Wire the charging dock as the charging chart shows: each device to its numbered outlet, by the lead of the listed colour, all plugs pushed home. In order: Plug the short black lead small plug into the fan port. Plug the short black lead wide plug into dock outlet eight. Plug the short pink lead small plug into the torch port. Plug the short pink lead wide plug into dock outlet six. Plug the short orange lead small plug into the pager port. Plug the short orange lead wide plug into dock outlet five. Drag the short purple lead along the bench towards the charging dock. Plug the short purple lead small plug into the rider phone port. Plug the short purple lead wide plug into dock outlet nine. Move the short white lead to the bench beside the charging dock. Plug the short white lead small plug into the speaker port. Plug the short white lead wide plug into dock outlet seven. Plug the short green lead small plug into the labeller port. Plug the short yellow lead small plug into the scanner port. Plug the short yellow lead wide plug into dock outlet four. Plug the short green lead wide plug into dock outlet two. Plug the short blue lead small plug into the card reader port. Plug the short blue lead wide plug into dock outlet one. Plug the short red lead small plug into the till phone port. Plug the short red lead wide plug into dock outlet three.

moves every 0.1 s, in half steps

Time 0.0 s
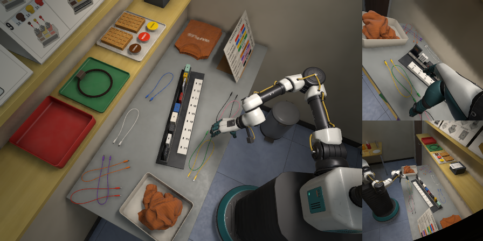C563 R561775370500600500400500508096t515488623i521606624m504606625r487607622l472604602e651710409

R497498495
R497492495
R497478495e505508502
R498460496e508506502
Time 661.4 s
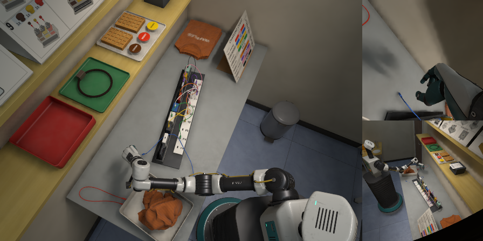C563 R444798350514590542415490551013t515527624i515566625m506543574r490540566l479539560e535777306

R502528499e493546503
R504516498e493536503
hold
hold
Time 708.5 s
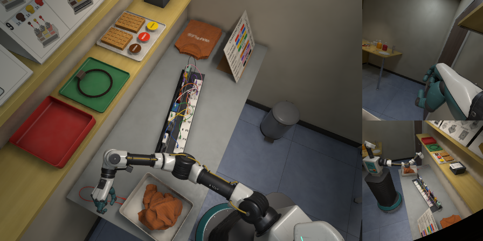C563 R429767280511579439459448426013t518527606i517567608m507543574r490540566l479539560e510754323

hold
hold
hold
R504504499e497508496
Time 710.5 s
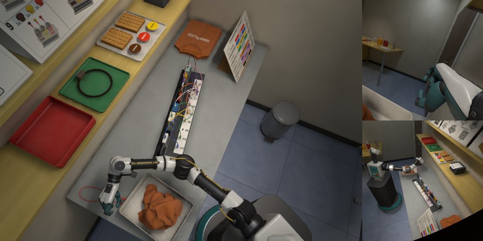C563 R429793280510579439459448425013t518527606i517567608m507543574r490540566l479539560e510777328

hold
B501499500
B504490500
B509477499
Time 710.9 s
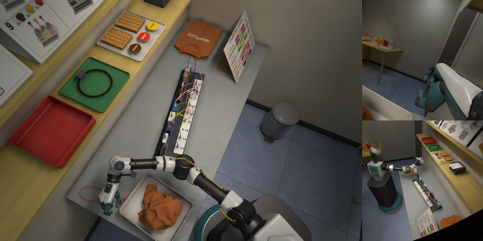C563 R427792280510579439459448425013t518527606i517567608m507543574r490540566l479539560e509777328

B513467498
B514467498
B510478499
hold
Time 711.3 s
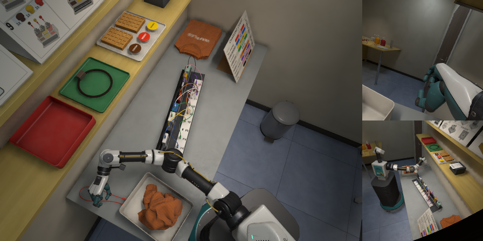C563 R414795289511578439458448426013t518527606i517567608m507543574r490540566l479539560e498777335

hold
hold
hold
hold
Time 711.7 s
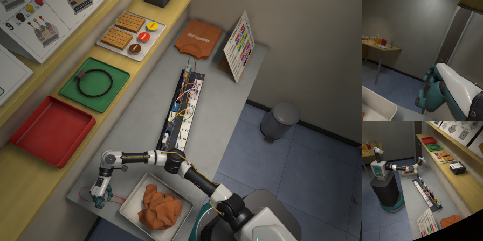C563 R417793287510579439459448425013t518527606i517567608m507543574r490540566l479539560e498777336

hold
hold
hold
hold
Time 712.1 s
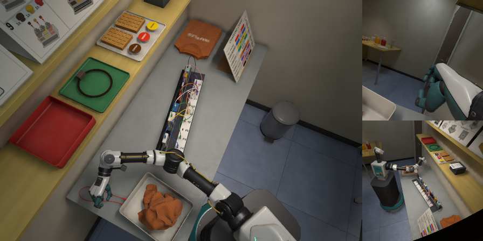C563 R416793288510579439458448426013t518527606i517567608m507543574r490540566l479539560e498777335

hold
hold
E492499
E470496
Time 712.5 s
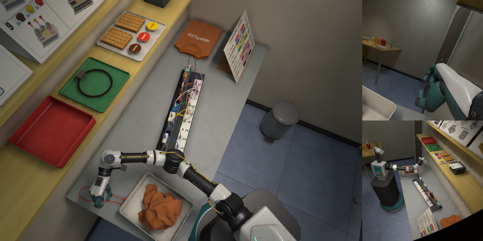C563 R416793288510579439458448426013t518527606i517567608m507543574r490540566l479539560e498777335

E437492
E402488
E378486
E369485
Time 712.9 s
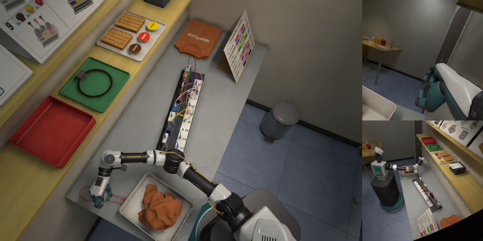C563 R416793288510579439458448426013t518527606i517567608m507543574r490540566l479539560e498777335

R506496499 E376486
E399488
E435492
hold
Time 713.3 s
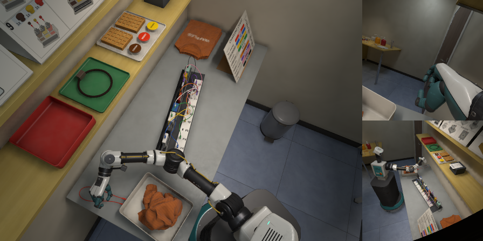C563 R416793288510579439458448426013t518527606i517567608m507543574r490540566l479539560e498777335

hold
hold
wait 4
Rt500498503i499503505
Rt500489512i497514514
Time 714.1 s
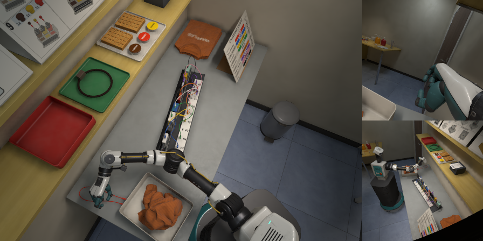C563 R416793288510579439458448426014t518527607i517568609m507543574r490540566l479539560e498777335

Rt500476518i497528517
Rt500468514i499532510
Rt499472505i501520503
Rt497484499i501511499
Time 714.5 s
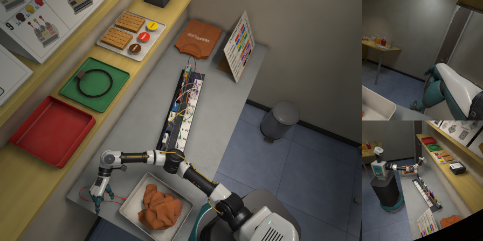C563 R416793288510579439458448426063t518495625i515602625m507543574r490540566l479539560e498777335

Rt498493498
hold
hold
hold
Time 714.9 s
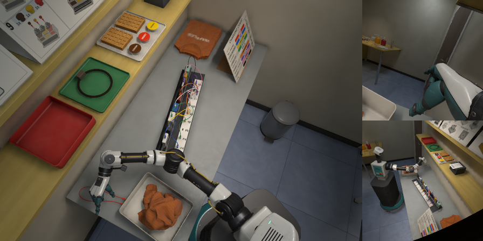C563 R416793288510579439458448426071t516488623i515604624m507543574r490540566l479539560e498777335

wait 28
R509518508509502489500t500506501i500497501
R514542517519502479500t500517501i500488501
R517558520523504472500t499516501i500488501
R517558517520506472500t499513500i500489500
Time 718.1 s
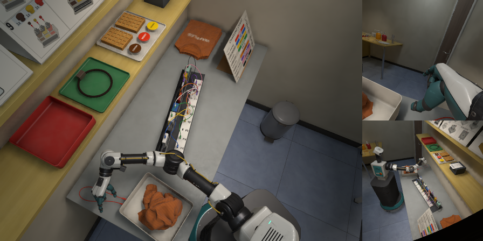C563 R418801291519582447452460422052t516502624i515593626m507543574r490540566l479539560e498779334

R519558516520506472500t500513500i500491499
R519558513522506470500t500514500i500489500
R519558510522506473500t500514500i500489500
R521560506522508473500t500511500i500488500
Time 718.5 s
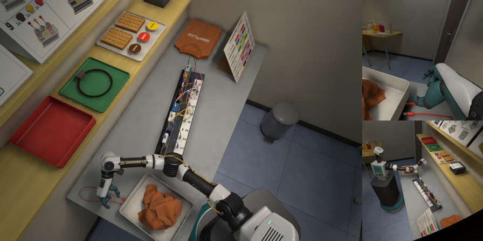C563 R421813294533584457443482420030t515517624i515581626m507543574r490540566l479539560e497783332

R520556504520508475500t500509500i500488500
R515544503516506478500t500508500i500488500
R511524501508504488500t500499500i500498500
R508508501505502496500t501506498i501492498m500500499r500500499l500500499
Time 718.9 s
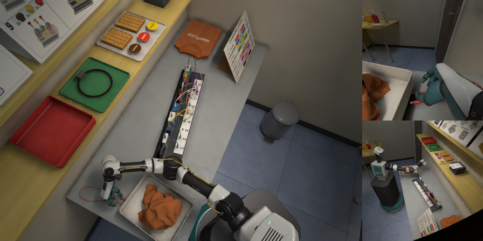C563 R424823295544582464438499422015t515526624i515568626m507543574r490540566l479539560e496787330

Rt500504500i500496500m500500501r500500501l501500500
Rt500506499i500492499m500500499r500500499l500500499
Rt501510498i501489497m500500497r500500497l500500497
Rt500501500i500498500m499500500r500501500l500499500
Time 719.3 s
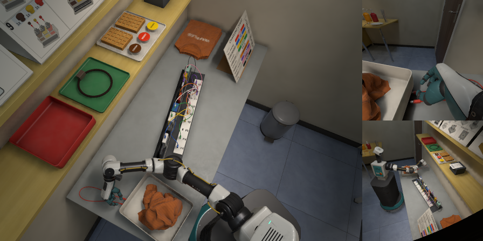C563 R424823295544583465437500422005t515532623i516560624m507543573r490540565l479539559e497787330

Rt501506499i501495499m500500499r500500499l500500499
Rt499498501i499503501m500500502r500500502l500500502
Rt499496501i499505501m500500502
R507510496499496498500
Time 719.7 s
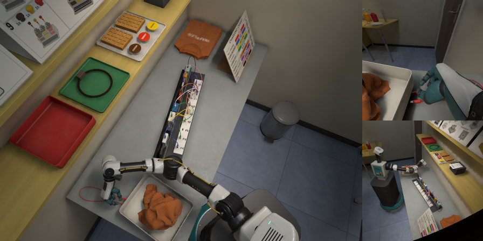C563 R424823295544583465437500422004t515533623i516560624m506543573r490540565l478539559e497787330

R514536488497490497500r500500501
R515554484496486495500
R514552488
R510534494
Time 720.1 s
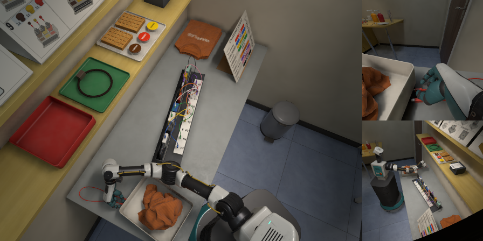C563 R426832293548581466443500418009t515530624i515563625m506543575r490540566l478539560e494792324

R508514501
hold
R504498499
R504498499500498500500
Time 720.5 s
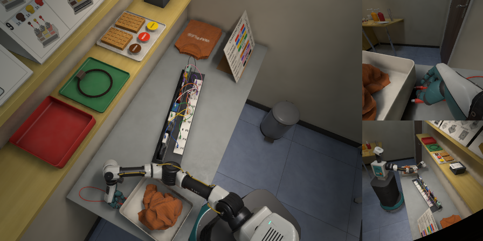C563 R426834293548581467443500418009t515530624i515563625m506543575r490540566l478539560e495793324

hold
hold
hold
Rt499504500i500496500
R507496499501500502500
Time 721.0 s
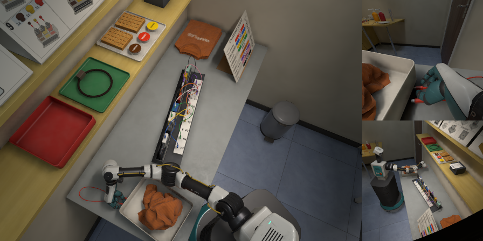C563 R426834293549581467444500417008t516530624i515563625m506543575r490540566l478539560e494793323

Ri500496500
Rt499504500i500495500
Rt499504500i500496500
Rt499504500i500495500
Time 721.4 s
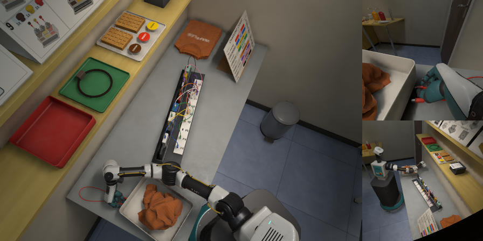C563 R427834293548581468444500417001t516535624i516557626m506543575r490540566l478539560e495793324

Rt499504500i501495500
Rt499501500i500498500
Rt500505498i501495498m500500499r500500499l501500499
Rt500509496i501491496m500500497r500500497l501500497
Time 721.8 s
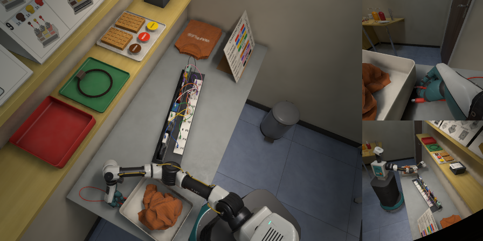C563 R427834293548581467444500417000t516536625i516555626m506543574r490540566l478539560e495793324

Rt500510496
Rt500506498i501496498m500500497r500500497
Rt499504499i500497499m500500497r500500497l500500498
Rm500500497l500500498
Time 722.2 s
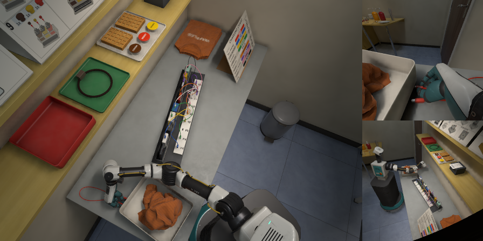C563 R427835293548581467444500417000t516537624i516555625m506543571r490540562l479539556e495793324

Rm500500497r500501498l500501498
R497480500498506501500t500505499m500500497r500501498
R486450502498514501500i501495499l500501499
R472428495496526501500r499501499l500501499
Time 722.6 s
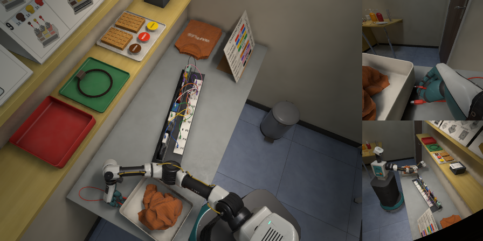C563 R425831293547581465440500420000t516537624i516555625m506544567r490541560l479540554e495792325

R462424480493538498500i501494498
R454434468489548496500t500506498m500501499r500501499
R448440461486554493500t500508498i501492497m500501498l500500499
R446444459486556493500t501509497r500501498l500500498
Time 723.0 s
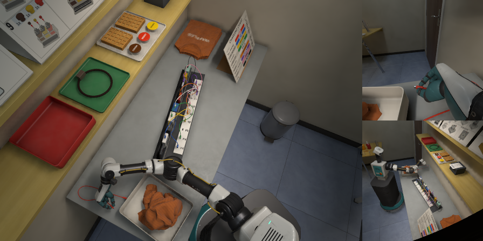C563 R415818287536577448420497441000t516537624i516555625m506544566r490542559l478541554e497787330

R446444456483556493500t501510497i502490497m500500498r500501498l500501498
R449444457485554495500t501512496i502489496m500500498r500501498
R448444455485556495500t501512496i502488495
R449446457486554493500
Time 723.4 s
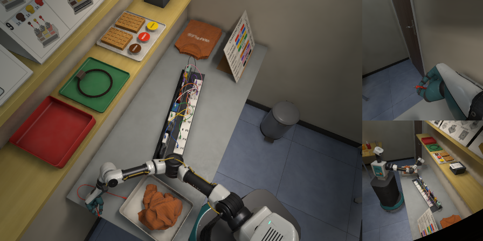C563 R403807278516570430403497475000t516537624i516554625m506545564r490543557l478542552e498787332

R453450458486550493500m500500499r499500499
R467462468489538496500l500500499
R484478482
Rt501511497i502491497
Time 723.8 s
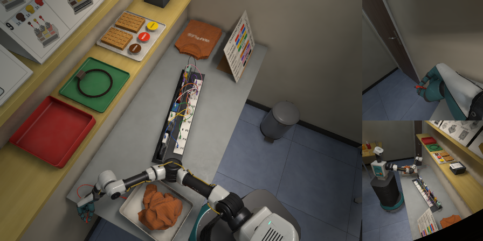C563 R395800271499564424400500501000t516537624i516554625m506545563r489543556l478542551e497791328

R503494500t501507498i501494498
Rt501505499i501496499m500500501r500500501l501499501
Ri500495498m500500502l501499502
Rr500500502
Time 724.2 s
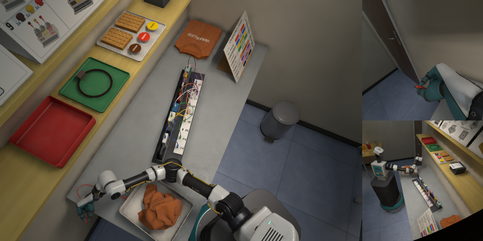C563 R395800272499564423400500501000t516537624i516555626m506545564r490543557l478541552e497792328

hold
R503496500
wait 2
R503496500
hold
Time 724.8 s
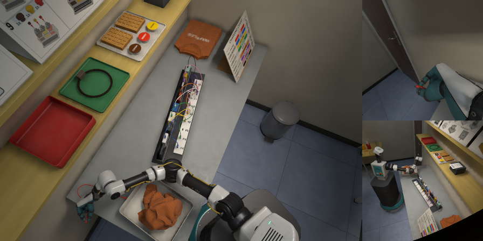C563 R395800272499564423400500501000t516537625i516555625m506545565r490543558l478541553e496792327

hold
hold
R504488499
R506476500e500488494
R506462500e501476492
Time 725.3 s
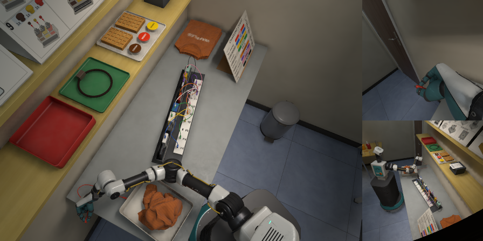C563 R395797272499564423400500501000t516537625i516555625m506545565r490543558l478541553e496791327

R506452500e502466487
R504448499e498464483
R503440500e497460481
R503442500e497460484
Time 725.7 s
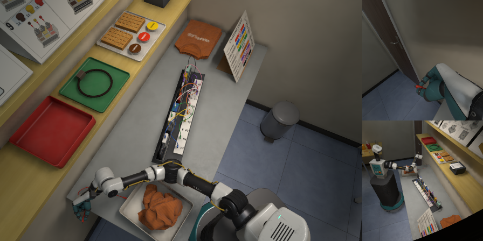C563 R395786272499564423400499501000t516537625i516555625m506545565r490543558l478541553e496783325

R504452499e500462487
R504456499e501462489
R502454499e501460489
R502450499e500458487
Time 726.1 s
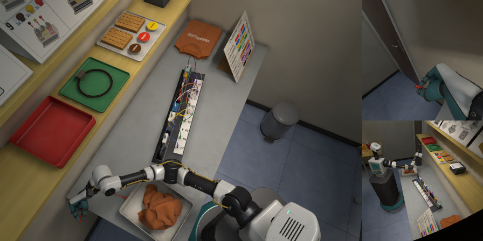C563 R395778272499564423400499501000t516537625i516555625m506545565r490543558l478541553e496775322

R504454499e501458489
R504454499e501458492
R504454499e501458492
R502456499e501458492
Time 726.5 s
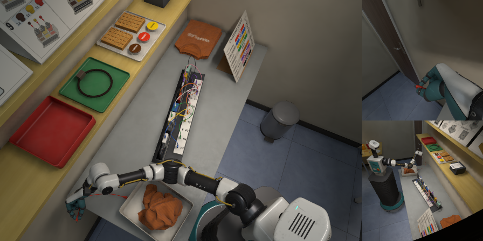C563 R395769272499564423400499501000t516537625i516555625m506545565r490543558l478541553e496767320

R502456499e501456492
R504454499e501454492
R504452499e500454494
R504456499e500456494
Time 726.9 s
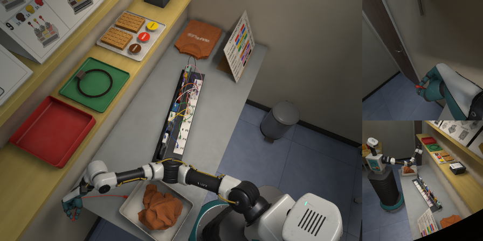C563 R395761272499564423400499501000t516537625i516555625m506545565r490543558l478541553e496758319

R503456500e500456494
R503454500e500454494
R504454499e500454494
R503456497e500456494
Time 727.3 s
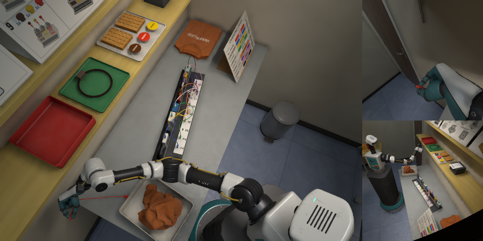C563 R395752272499564423400500501000t516537625i516555625m506545565r490543558l478541553e497750318

R504460499e500456497
R504466499e502458499
R504478499e502472499
hold
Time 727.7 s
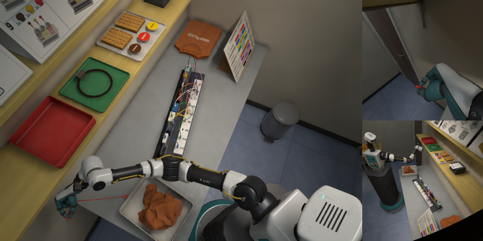C563 R395747272499564423400499501000t516537625i516555625m506545565r490543558l478541553e497742318

hold
hold
hold
hold
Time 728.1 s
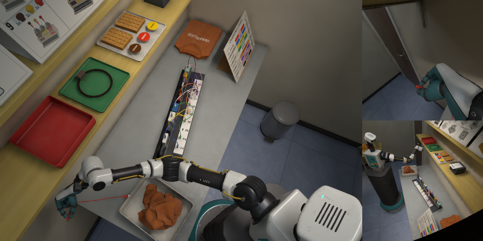C563 R395748272499564423400500501000t516537625i516555625m506545565r490543558l478541553e497742318

Rt500506498i501495499m500499501r500499501l501500501
hold
hold
hold
